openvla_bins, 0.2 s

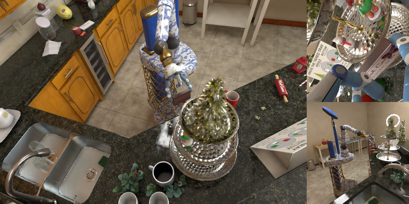R 145 -49 961, 43 90 -8, -14 16 98, 86, tips 0 27 98, 59 31 150, -53 28 149. Base. Camera 1110, -12 -58 -81

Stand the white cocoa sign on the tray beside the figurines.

127 127 126 128 133 128 129 128 128 128 128 128 128 128 128 128 128 128 128
